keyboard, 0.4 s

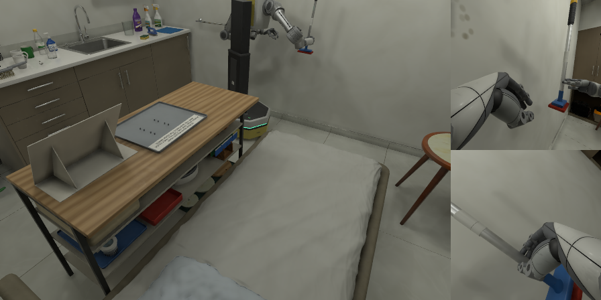R 797 602 2704, 12 0 99, 99 0 -12, 15, tips 16 34 134, 25 65 135, 7 65 135, -11 46 60. L 519 641 2882, 63 59 -51, -78 46 -42, 12, tips 16 -37 134, 25 -65 135, 7 -65 135, -11 -43 71. Base. Camera 1630, 0 58 81, 100 0 0

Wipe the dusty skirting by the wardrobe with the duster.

R> a2 r1 s2 x15 thumb 0 -2 1 index 1 0 0 L> a2 r1 s2
